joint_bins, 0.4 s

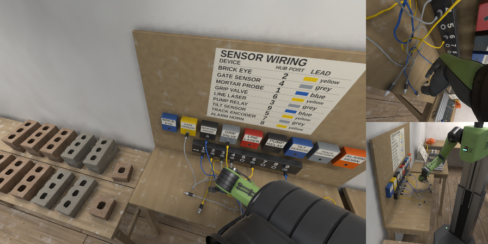R joints -28 34 113 -109 56, 156 -404 952, -69 -5 -72, 39 -86 -32, 15, tips 14 26 124, 15 68 126, 6 43 74, -10 41 66. Torso joints 918. Base. Head -34 46. Camera 117 -46 1675, 58 -39 -72, -56 -83 0

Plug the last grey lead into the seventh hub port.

134 120 107 116 173 38 128 128 128 128 128 128 128 128 128 128 128 128 128 128 128 128 128 128
